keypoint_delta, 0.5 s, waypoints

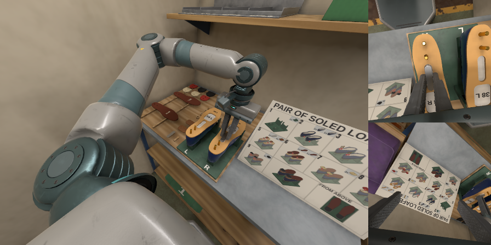R 405 153 31, 14 84 53, -97 0 26, 128. L 170 383 328, 0 100 0, -73 0 68, 15. Base. Camera 541, 0 69 72, 100 0 0

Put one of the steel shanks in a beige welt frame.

R500500500 L499501501504500497498500503 B500500500
